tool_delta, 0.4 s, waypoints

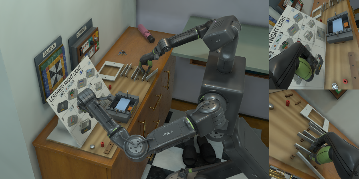R 84 1132 1675, 0 100 0, -94 0 33, 7, tips 15 36 124, 24 58 126, 6 58 125, -10 41 66, -21 39 60. L -186 1037 1154, 0 100 0, 18 0 -98, 0, tips 21 -44 80, 18 -46 124, 6 -44 74, -10 -40 66, -23 -39 60. Base. Camera 1181, 1 61 80, 100 -2 0

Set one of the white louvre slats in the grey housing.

R500499512500500500498t500503500i500497500m500498500r500500500l500500500 L500500500500500500500t501499500i500498500m500501500r500500500l500500500 B500500500
